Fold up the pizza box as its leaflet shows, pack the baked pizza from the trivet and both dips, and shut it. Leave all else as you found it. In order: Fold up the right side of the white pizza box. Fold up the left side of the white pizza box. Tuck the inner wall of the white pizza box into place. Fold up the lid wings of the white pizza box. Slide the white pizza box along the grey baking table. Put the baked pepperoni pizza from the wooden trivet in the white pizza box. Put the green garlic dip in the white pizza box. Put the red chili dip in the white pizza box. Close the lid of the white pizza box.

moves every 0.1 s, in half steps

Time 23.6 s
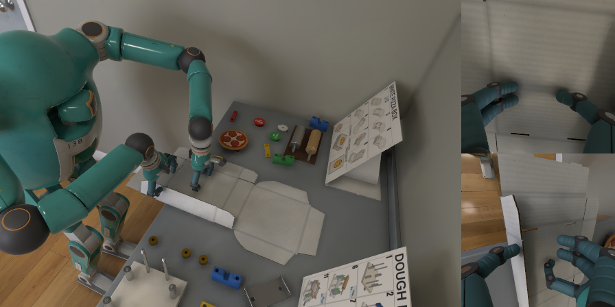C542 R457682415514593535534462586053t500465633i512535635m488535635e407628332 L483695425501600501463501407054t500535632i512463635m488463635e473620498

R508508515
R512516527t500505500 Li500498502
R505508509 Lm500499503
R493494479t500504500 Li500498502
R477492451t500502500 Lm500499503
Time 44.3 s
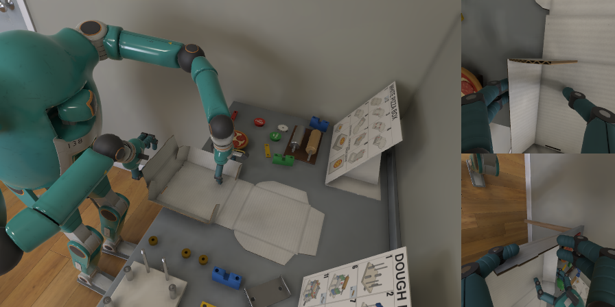C542 R445668425517574565520433571054t500464634i512535635m488535635e395636325 L504690434509597521462523410080t500549645i512452647m488452646e473614491

R541504476501490492500
R517532479500502486500 L498518498506496499500
R501550478500510484500 L494518499507484505500
R493548477500512486500 L490518499508472511500t500513499
R487536465495510495500t500499500 L488518500508464515500
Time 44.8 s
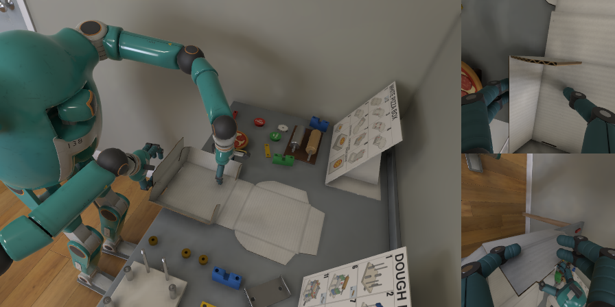C542 R449675419526572565513431571052t500466634i512535635m488535635e388640322 L503690434503597522471522407081t500550645i512452647m488452646e473615489

R484520456490506503500t500497502i500502502m500501502 L486518502508462515500
R484512458491506507500m500501502 L486518502508460515500
R487510464491506507500t500496503i500503504m500502504 L486520504508460517500
R490508469489504508500t500497503m500502504 L486520502506460515500t500510500
R494504475489504508500i500503504m500503505 L486520502506458513500t500509500m500501501
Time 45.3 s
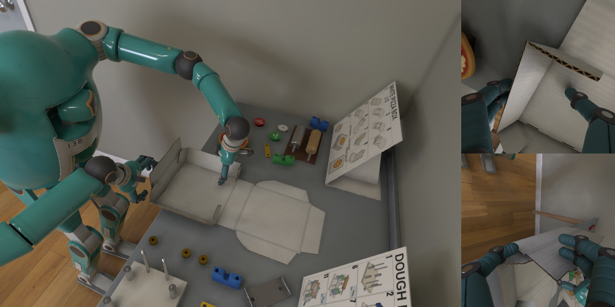C542 R445678409526578556520438576061t500461637i512538639m488540639e383636318 L500689435481596521501522402083t500552645i512452647m488451646e472618485

R497504480489504508500t500496505i500503505m500503506 L484520500504458514500t500508500
R497504482489502508500m500501505 L486520500504458514500t500507500
R497504482489502508500t500496506i500503505m500502506 L486520502506458513500t500499501i500502500m500503500
R497504482491504507500m500501505 L488520502506464511500t500493501i500505500m500506500
R500504488m500499504 L493520505507478509500t500490501i500507500m500508500
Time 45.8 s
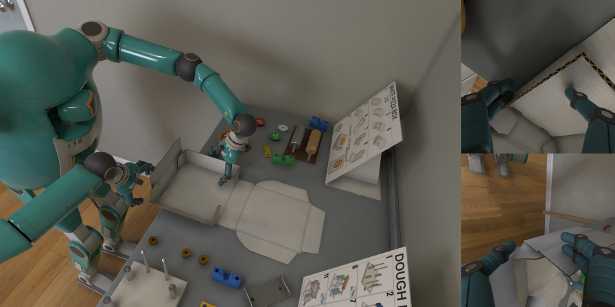C542 R443679404523585548526448581073t500455645i512544646m488548648e384633317 L496689433466593509533521408081t500551645i512454647m488452647e472620487

L495520507i500504500m500506500
Rm500496500 Lt500492500i500502500m500506500
Rm500495499 L495520509508496503500t500494500m500504500
Lt500496501i500499500
R502500500m500496498 Li500498500m500503500
